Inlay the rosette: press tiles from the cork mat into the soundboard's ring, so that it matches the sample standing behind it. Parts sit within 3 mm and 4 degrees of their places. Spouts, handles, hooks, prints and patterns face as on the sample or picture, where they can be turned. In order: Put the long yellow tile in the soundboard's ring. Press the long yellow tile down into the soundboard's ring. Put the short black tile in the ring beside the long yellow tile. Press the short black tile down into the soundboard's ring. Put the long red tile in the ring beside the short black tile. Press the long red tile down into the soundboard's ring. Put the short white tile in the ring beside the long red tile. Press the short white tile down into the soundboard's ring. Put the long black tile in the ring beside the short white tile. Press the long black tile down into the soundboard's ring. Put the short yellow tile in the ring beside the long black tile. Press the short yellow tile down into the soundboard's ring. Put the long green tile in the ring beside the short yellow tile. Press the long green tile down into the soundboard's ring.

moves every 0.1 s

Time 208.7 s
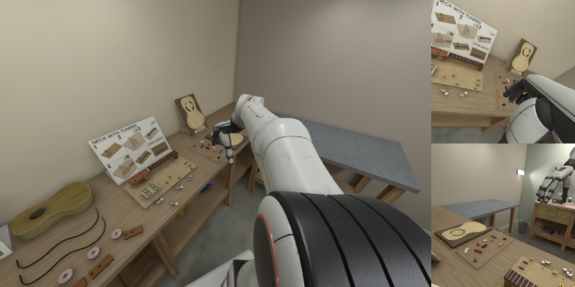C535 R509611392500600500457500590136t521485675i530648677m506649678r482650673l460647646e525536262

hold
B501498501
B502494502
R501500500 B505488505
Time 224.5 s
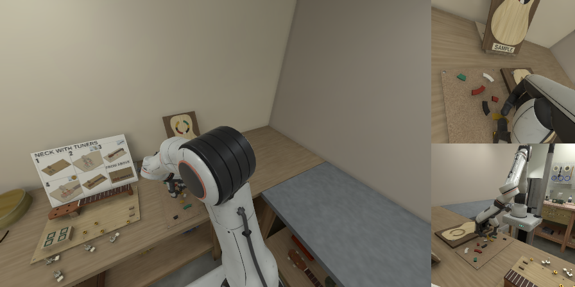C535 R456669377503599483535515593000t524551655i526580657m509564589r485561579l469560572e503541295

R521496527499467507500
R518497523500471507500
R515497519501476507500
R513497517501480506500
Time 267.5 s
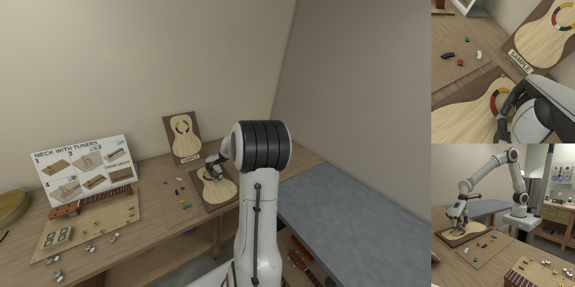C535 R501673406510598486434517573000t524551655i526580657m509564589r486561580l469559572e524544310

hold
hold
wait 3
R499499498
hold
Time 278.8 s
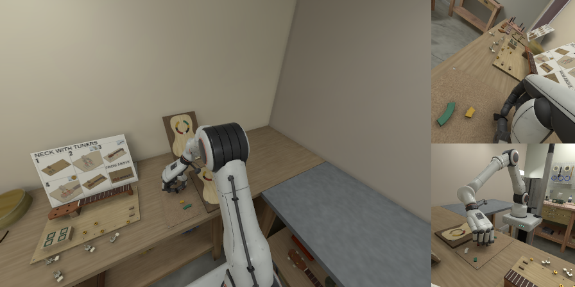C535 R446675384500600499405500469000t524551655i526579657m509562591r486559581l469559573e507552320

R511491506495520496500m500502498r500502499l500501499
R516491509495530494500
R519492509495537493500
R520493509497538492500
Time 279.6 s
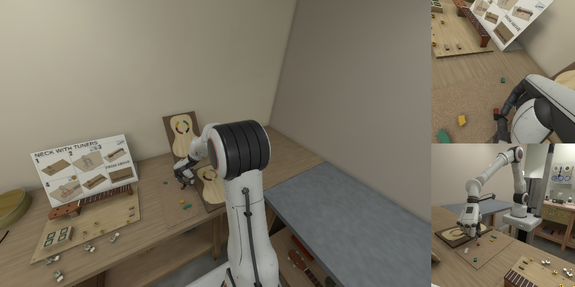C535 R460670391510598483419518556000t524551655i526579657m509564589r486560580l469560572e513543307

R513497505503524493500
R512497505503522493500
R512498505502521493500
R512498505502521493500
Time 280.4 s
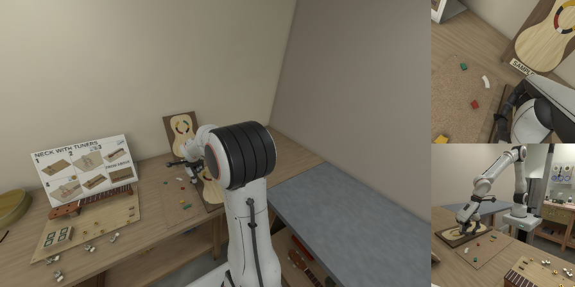C535 R471669395513597479477523595000t524551655i526579657m509564589r486560580l469560572e512541301

R515499506504525491500
R517498507505529491500
R518498509506533490500
R519499509507535489500
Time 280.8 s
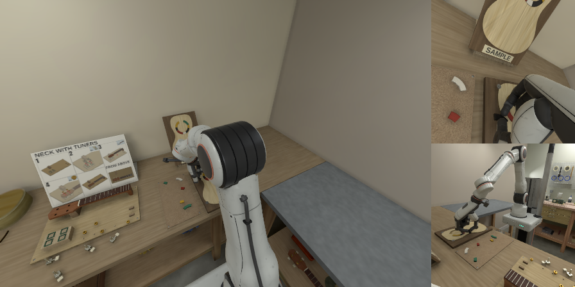C535 R478668399515597479522517596000t524551655i526579657m509564589r486560580l469560572e508543304

R521500509507537488500
R521501508508537489500
R521501508509538489500
R522501508509538490500
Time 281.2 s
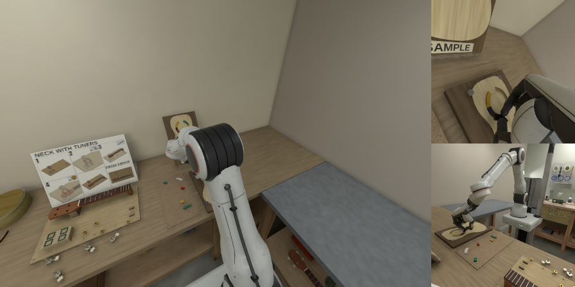C535 R487669403517597482573500569000t524551655i526579657m509564589r486560580l469560572e501549313

R521502508509538491500t502510496i502490494r500501499
R522502508510539492500
R522503508510538492500
R522505507511538494500
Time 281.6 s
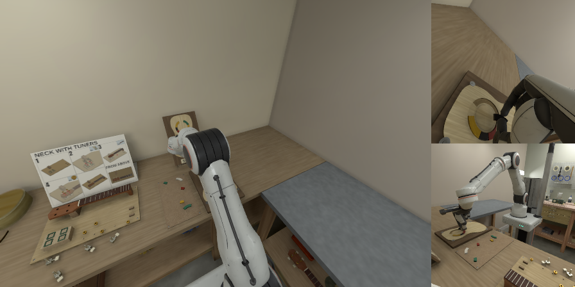C535 R496669407518598487597485517000t525550656i526579656m509564589r486561579l469560572e496560326

R521507506512538495500
R517507504511529497500
R512507503509520499500
R507504501505510500500
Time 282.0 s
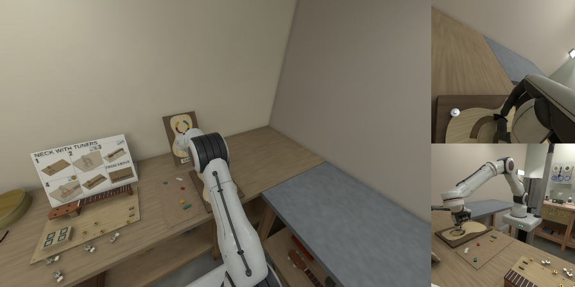C535 R503672410517598496594482470000t525550656i526578656m509564589r486561579l469560572e497567334

hold
hold
hold
R500504497500501500500
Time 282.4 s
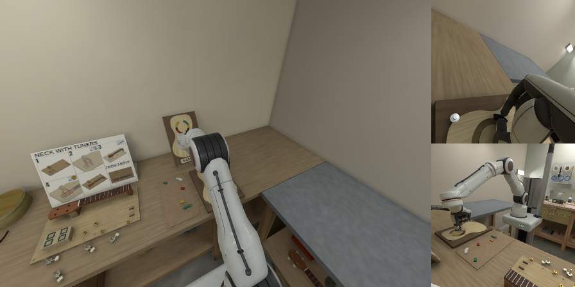C535 R504673410517598496593482467000t525550656i526578656m509564589r486561579l469560572e498568335

R500507496500503500500
R499506496500505500500
R499502497500507501500
R497501498500507501500
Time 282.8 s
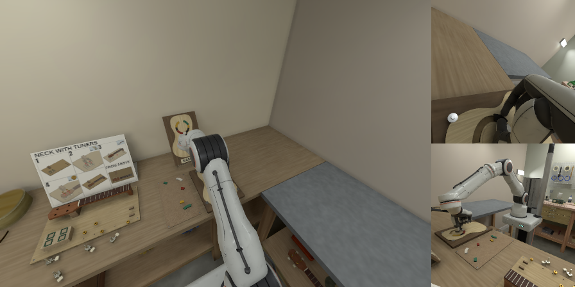C535 R503675409516599495590483460000t525550656i526578656m509564589r486561579l469560572e497570337

R497501499500505501500
R497500499501503504500
R498500499502501507500
R500501499504500510500
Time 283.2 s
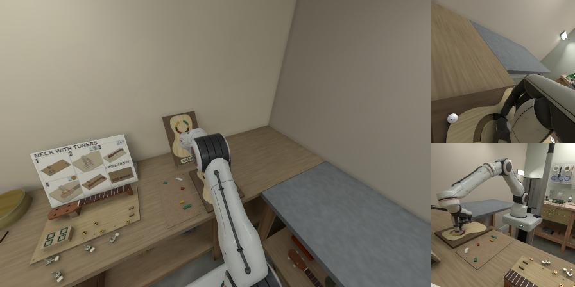C535 R502676409509599496589490456000t525551656i526580657m509564589r486561579l469560572e498569337

R501501499505500512500
R502500498
R503500498t501507496i501492496
Rt500503499i500498499
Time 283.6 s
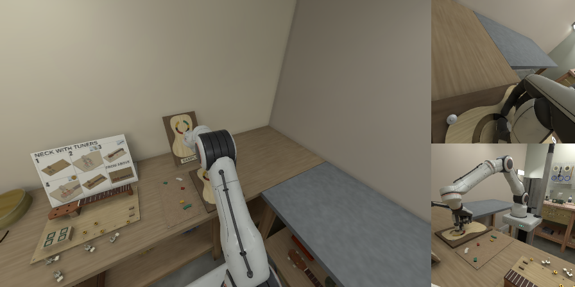C535 R502676409501600500590499456000t525551656i526579657m509564589r486561579l469560572e502564333

Rt499500500i500501500
Rt500499500i500502500
Rt500498500i500503500
R501499499t500497500i499504500
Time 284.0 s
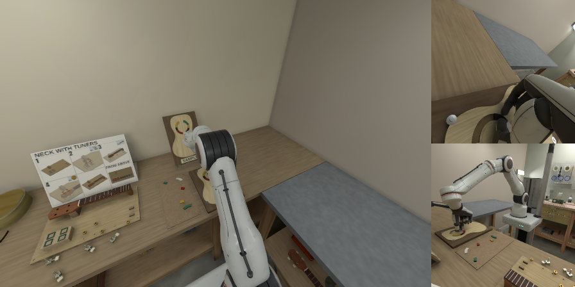C535 R502676409501600500590499456002t525550655i526582656m509564589r486561579l469560572e502564333

Rt500494500i499506500m500499503r500499502l500499502
Rm500499508
Rt500498499m500499508r500497508l500498506
Rt499500499m500500509r500498506l501497509
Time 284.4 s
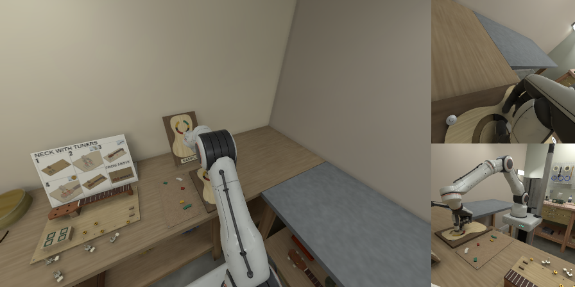C535 R502676409501600500590499456009t525545655i525587657m509563597r486558585l468558576e502564333

Rt499501499
Rr500500503l501501504
Rt500501500m499500503r500500503l501500502
Rr500500503l501500502
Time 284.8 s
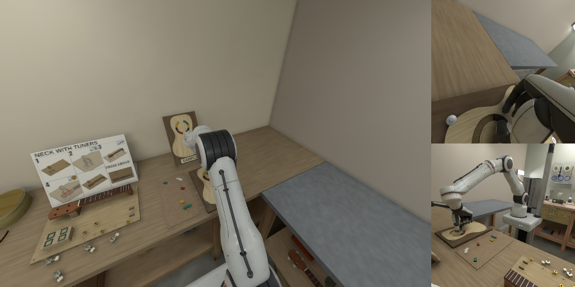C535 R502676409501600500590499456008t524546654i525588657m509563602r486558589l469557583e502564333

Rm500500503r500500503
R501498499m500500502r500500503l500499501
R501495499m500499502
R500491500m500499502r500499502
R495492505501500502500l501500500
